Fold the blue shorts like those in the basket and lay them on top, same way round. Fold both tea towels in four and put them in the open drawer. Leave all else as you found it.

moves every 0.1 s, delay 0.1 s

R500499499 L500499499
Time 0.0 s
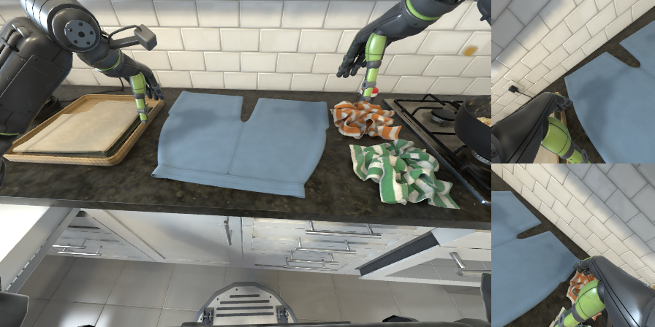C548 R559544349499600499497501600096t515488623i521606624m504606625r487607622l472604602e613535286 L437563358500600500503500400096t515512623i521394624m504394625r487393622l472396602e389554289 E499547

E509500
E533500
E566500
E598500
E621500
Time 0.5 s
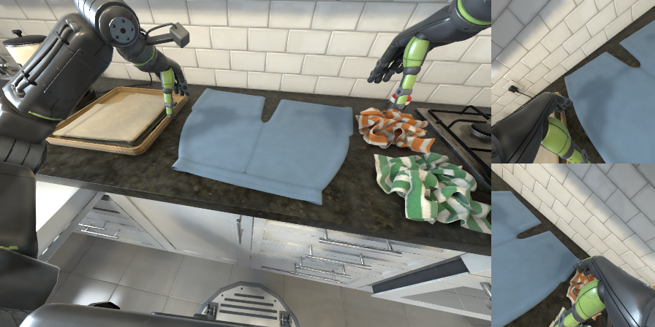C548 R585544332499600499520501598096t515488623i521606624m504606625r487607622l472604602e623535259 L468563369500600500480500402096t515512623i521394624m504394625r487393622l472396602e405554313 E512547

E630499
E624499
E603499
E569500
hold
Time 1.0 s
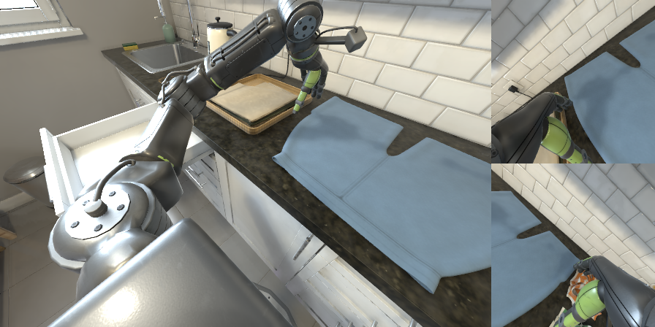C547 R627544269499600500571501571096t515488623i521606624m504606625r487607622l472604602e618535187 L549563364500600500429500429096t515512623i521394624m504394625r487393622l472396602e466554351 E545547

hold
hold
hold
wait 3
E491492
E467472
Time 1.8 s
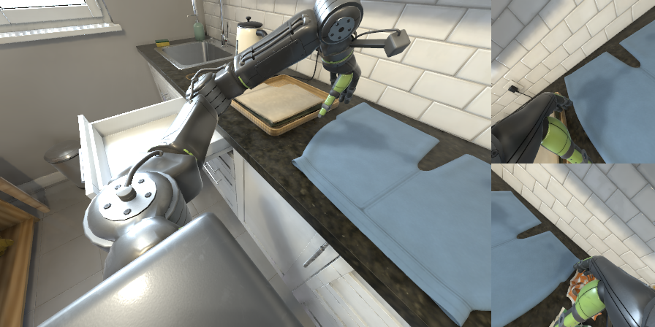C547 R630544258499600500576501565096t515488623i521606624m504606625r487607622l472604602e614535177 L560563359500600500424500435096t515512623i521394624m504394625r487393622l472396602e477554354 E550547

E433444
E401417
E379398
E371391
E379398
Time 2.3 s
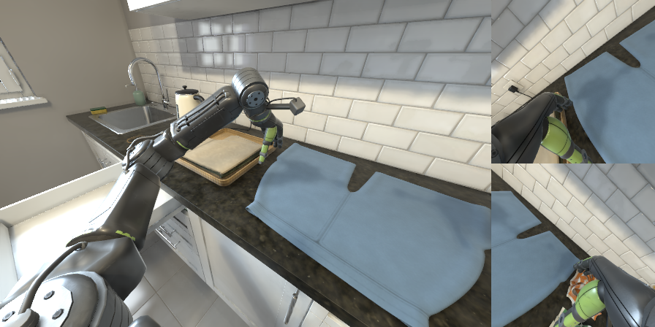C530 R611551301499600500548501588096t515488623i521606624m504606625r487607622l472604602e626542220 L509570370500600500452500412096t515512623i521394624m504394625r487393622l472396602e433561335 E529529

E403418
E438448
hold
hold
hold
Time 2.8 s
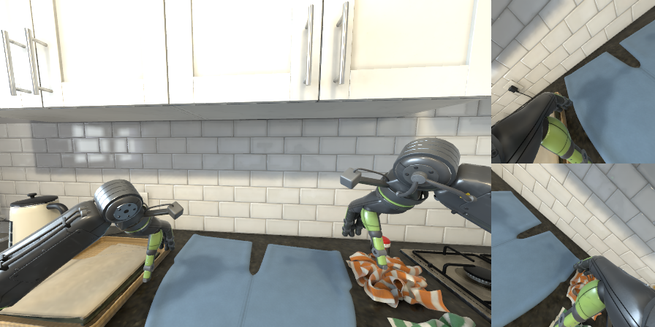C506 R564560345499600499501501600096t515488623i521606624m504606625r487607622l472604602e615550280 L442579359500600500499500400096t515512623i521394624m504394625r487393622l472396602e391570292 E501506

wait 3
E499501
E491513
E473538
E449572
E427604
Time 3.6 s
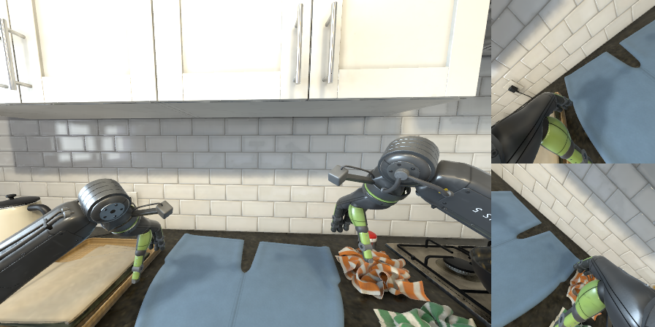C509 R558559348500600499496501600096t515488623i521606624m504606625r487607622l472604602e612549286 L435578356500600500504500400096t515512623i521394624m504394625r487393622l472396602e388569286 E498508

E411627
E405636
E407632
E420614
E441583
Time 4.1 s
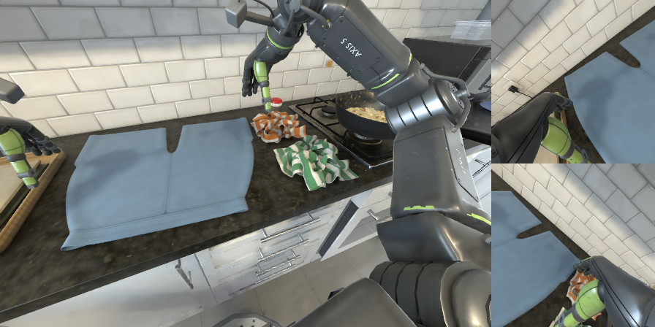C546 R500545362500600499453501588096t515488623i521606624m504606625r487607622l472604602e576536330 L386564315500600500548500412096t515512623i521394624m504394625r487393622l472396602e374555232 E472545

E466548
hold
hold
hold
hold
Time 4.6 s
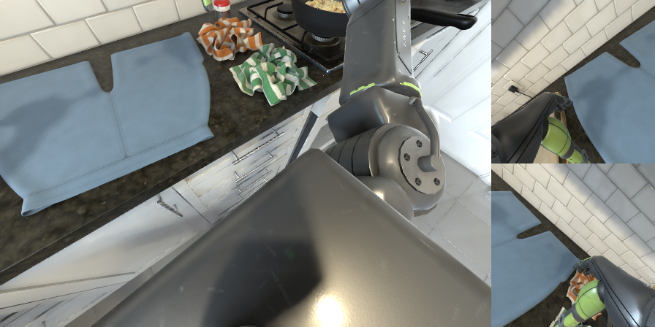C562 R472539363500600499436501576096t515488623i521606624m504606625r487607622l472604602e553530347 L371559293500600500565500424096t515512623i521394624m504394625r487393622l472396602e376549210 E460562

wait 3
R500499498499500501500
R497499496498501503500
R494500495496502505500
R491500492493502507500e502501500
R489500490491503509500e503499499
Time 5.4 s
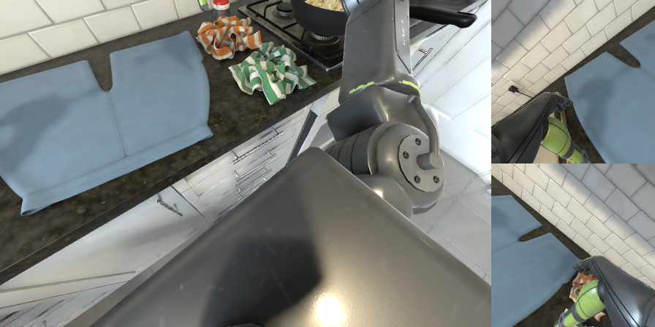C562 R470539361496600496436501577096t515488623i521606624m504606625r487607622l472604602e553531347 L371558293500600500565500424096t515512623i521394624m504394625r487393622l472396602e376549210 E460562

R487499488489505511500e503499499
R484498485485506513500e503502500
R482497483482507515500e504502500
R481495482479508516500e504503500
R481491481475509517500e506502499
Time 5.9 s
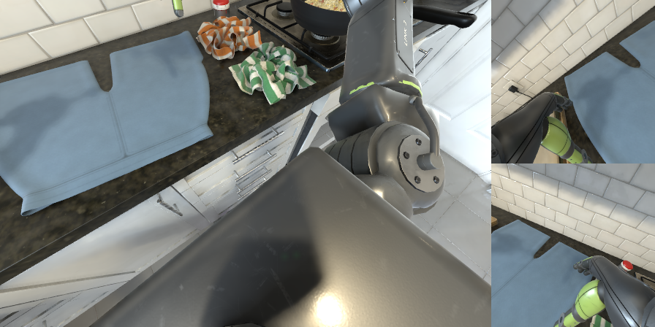C562 R461539354473592473443508582096t515488623i521606624m504606625r487607622l472604602e555531347 L371559293500600500565500424096t515512623i521394624m504394625r487393622l472396602e376549210 E460562

R481488480472510518500e506503499
R481484480468512518500e506502499
R482481481464513517500e505504500
R484477484460513517500e505505500
R486474488456514516500e507503499
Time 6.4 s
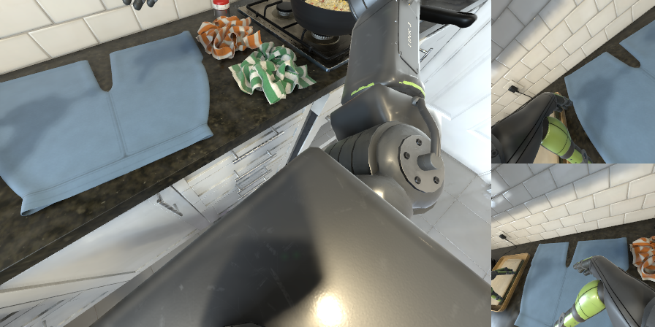C562 R449530342439552440454539580096t515488623i521606624m504606625r487607622l472604602e558532347 L371558293500600500565500424096t515512623i521394624m504394625r487393622l472396602e376549210 E460562

R488471494453514515500e506503499
R491470500450514514500e506504499
R494470507447514513500e506504499
R497470514445513512500e508502498
R500473521443512511500e508502498
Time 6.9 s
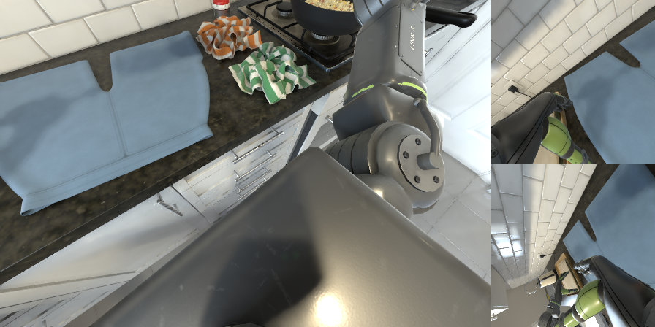C562 R441510342417467454453584525096t515488623i521606624m504606625r487607622l472604602e563534346 L371558293500600500565500424096t515512623i521394624m504394625r487393622l472396602e376549210 E460562

R503477527442511511500e506505499
R506482532440510512500e506505499
R510487534440508513500e508504498
R514490535439507515500
R517496537440506515500
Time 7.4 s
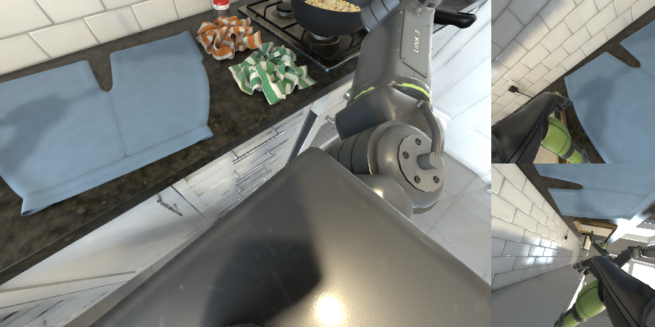C562 R444500360425438523435561454096t515488623i521606624m504606625r487607622l472604602e566536345 L371559293500600500565500424096t515512623i521394624m504394625r487393622l472396602e376549210 E460562

R518502537441505516500
R519509536443506517500
R519516533446506517500e508504497
R520520531449506518500e507503497
R520522526453507518500e507503497
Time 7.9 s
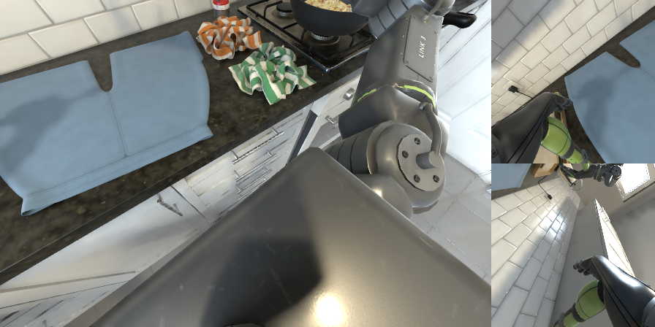C562 R454505383446482582423471443096t515488623i521606624m504606625r487607622l472604602e571538343 L371559293500600500565500424096t515512623i521394624m504394625r487393622l472396602e376549210 E460562

R519525523456507517500e507502497
R519526520459508517500e505503498
R517526516464508516500e505503498
R516526512467509514500e505503498
R515523509471509513500e505502498
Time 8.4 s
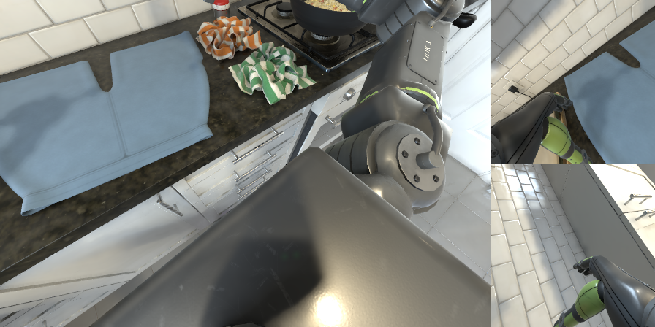C562 R465522396455536581438421501096t515488623i521606624m504606625r487607622l472604602e575540342 L371559293500600500565500424096t515512623i521394624m504394625r487393622l472396602e376549210 E460562

R514521507476508511500e504501498
R512518505480507509500
R510514503484506508500
R507510501488505506500
R505507501492504504500
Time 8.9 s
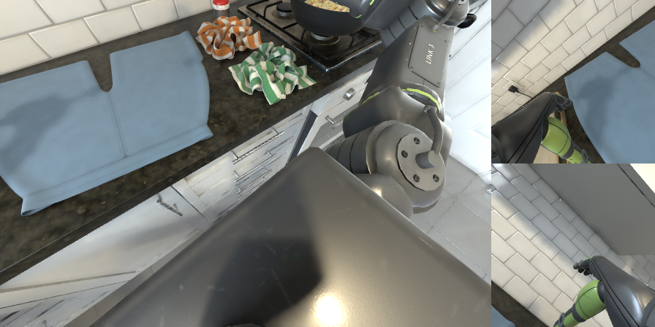C562 R472535399456561566458421544096t515488623i521606624m504606625r487607622l472604602e577541341 L371559293500600500565500424096t515512623i521394624m504394625r487393622l472396602e376549210 E460562

R503504500495502502500
hold
hold
hold
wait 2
R500497498
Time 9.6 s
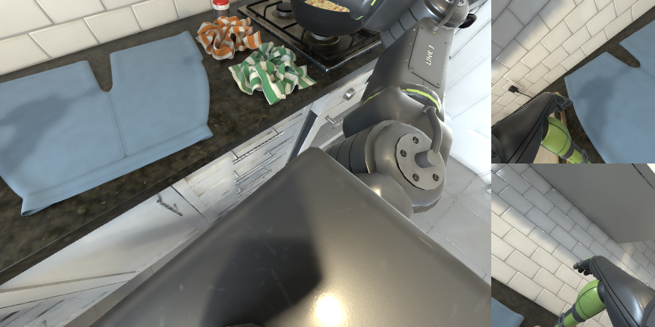C562 R474537400456564562463424553096t515488623i521606624m504606625r487607622l472604602e577542341 L371559293500600500565500424096t515512623i521394624m504394625r487393622l472396602e376549210 E460562

R500497497
hold
hold
hold
B500500503
B501501511
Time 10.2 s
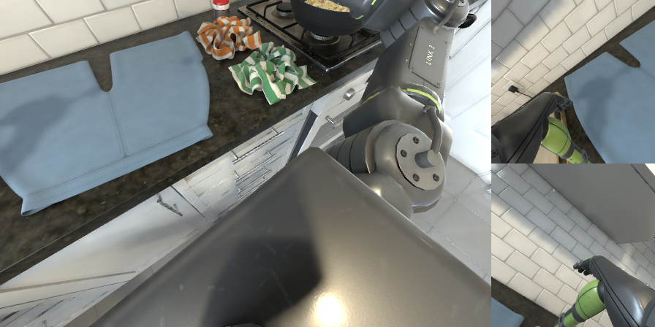C562 R473537399456564562463424553096t515488623i521606624m504606625r487607622l472604602e577542341 L371559293500600500565500424096t515512623i521394624m504394625r487393622l472396602e376549210 E460562

B503502522
B504504533
B505505543
B506506554
R500498498 B507506562
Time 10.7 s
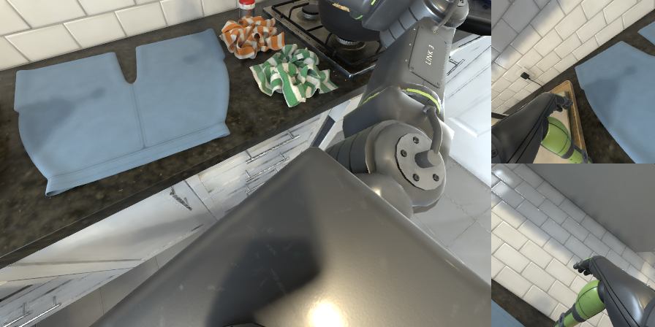C562 R473537399456564562463424553096t515488623i521606624m504606625r487607622l472604602e580542339 L371559293500600499565500424096t515512623i521394624m504394625r487393622l472396602e376549212 E460562

B508507568
B509508571
B509509575
B509508576
B508508576
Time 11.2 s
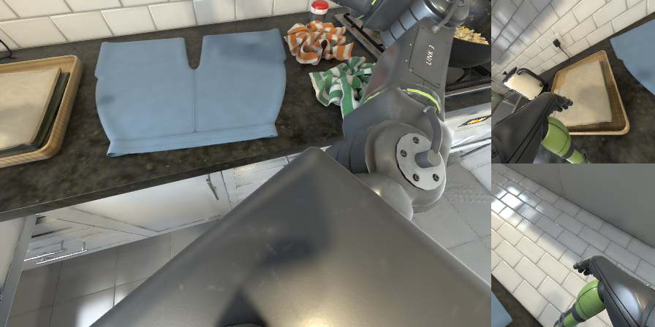C563 R474537399456565562463424553096t515488623i521606624m504606625r487607622l472604602e581542338 L371559293500600500565499424096t515512623i521394624m504394625r487393622l472396602e377549213 E460562

B508508575
B508508570
B508507563
B507506556
B505505548
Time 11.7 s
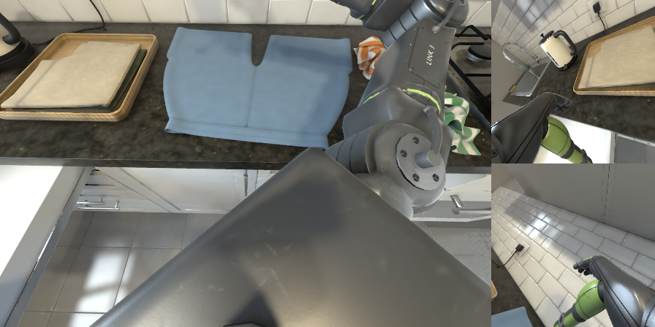C562 R474537399456564562463424553096t515488623i521606624m504606625r487607622l472604602e581542339 L371559293500600500565500424096t515512623i521394624m504394625r487393622l472396602e377549212 E460562

B504504538
B503503527
B502502516
hold
hold
